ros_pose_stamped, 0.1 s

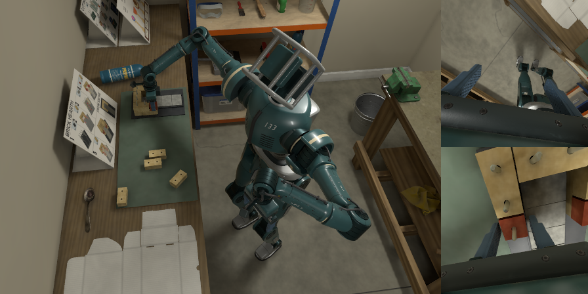R 311 -595 72, 0 0 -100, -45 -89 0, 50. L 353 297 377, 0 0 -100, 0 -100 0, 110. Base. Camera 777 664 1478, -35 -48 -80, -83 56 2
right_pose: {position: {x: 0.3106, y: -0.5945, z: 0.0722}, orientation: {x: 0.973, y: -0.230, z: 0.002, w: 0.002}}
right_gripper: {position: 0.0500}
left_pose: {position: {x: 0.3534, y: 0.2971, z: 0.3766}, orientation: {x: 1.000, y: 0.000, z: 0.000, w: 0.000}}
left_gripper: {position: 0.1100}
base: {forward: 0.0000, left: 0.0000, turn_left: 0.000}

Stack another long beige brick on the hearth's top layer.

right_pose: {position: {x: 0.3106, y: -0.5946, z: 0.0881}, orientation: {x: 0.973, y: -0.230, z: 0.002, w: 0.002}}
left_pose: {position: {x: 0.3535, y: 0.2970, z: 0.3765}, orientation: {x: 1.000, y: 0.000, z: 0.000, w: 0.000}}
base: {forward: 0.0000, left: -0.0001, turn_left: 0.000}
